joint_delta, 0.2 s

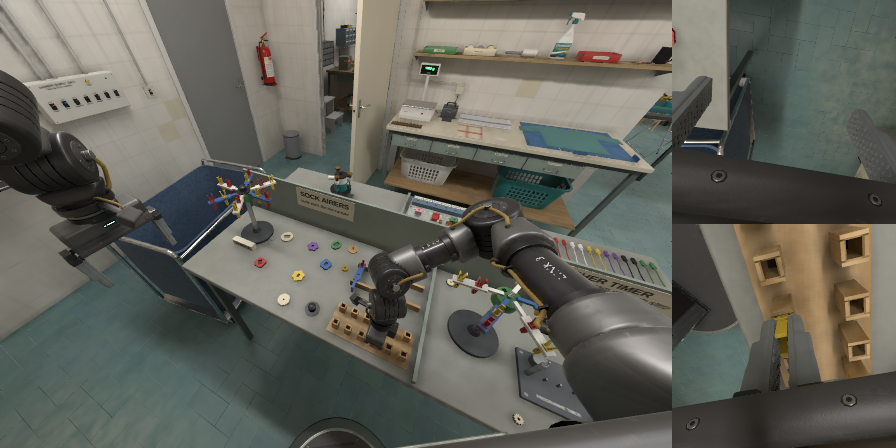R joints 76 19 -118 112 -63 -24 -58, 373 -151 924, 0 0 -100, 85 -52 0, 8. L joints 134 47 -126 119 -75 24 -151, 449 353 1269, 0 0 -100, -81 59 0, 110. Torso joints 926. Base. Camera 133 -8 1627, 72 -7 -69, -10 -99 0

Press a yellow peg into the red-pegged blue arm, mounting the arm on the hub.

R530502513539474518538492 L500500500501500500500500 B500500500
